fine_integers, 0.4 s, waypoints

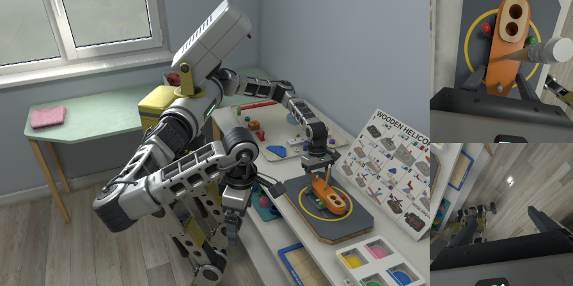R 331 -399 340, 0 0 -100, 0 -100 0, 110. L 497 92 76, 19 -24 -95, -78 -63 0, 69. Base. Camera 476 -904 917, -30 77 -57, 94 34 -4
33104,-39947,33990,-31414,7,0,11000,49677,9173,7630,26839,-12876,4197,6856,0,0,0

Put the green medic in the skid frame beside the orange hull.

33089,-39952,33999,-31414,6,-2,11000,46863,12443,12084,26907,-12898,3947,4156,1,0,3
